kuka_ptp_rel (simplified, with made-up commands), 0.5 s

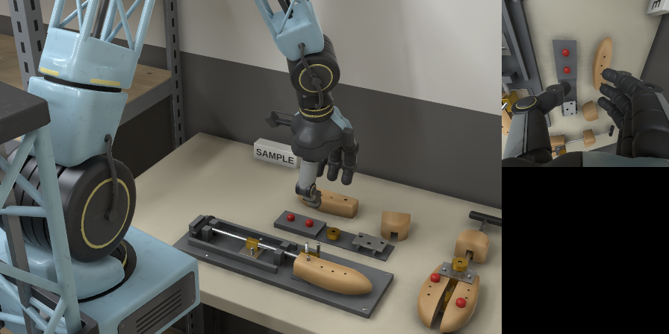R joints -9 23 -18 132 44 16 -56, 597 -44 95, 25 4 -97, 96 14 26, 53, tips 0 -39 176, 30 37 178, 0 37 178, -30 37 178. Torso joints 470. Camera -390 -672 795, 67 55 -49, 63 -78 -1

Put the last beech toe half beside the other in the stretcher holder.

PTP_REL {A1 -0.77, A2 4.75, A3 3.88, A4 -4.10, A5 2.72, A6 -3.37, A7 1.72}
GRIP(52.7)
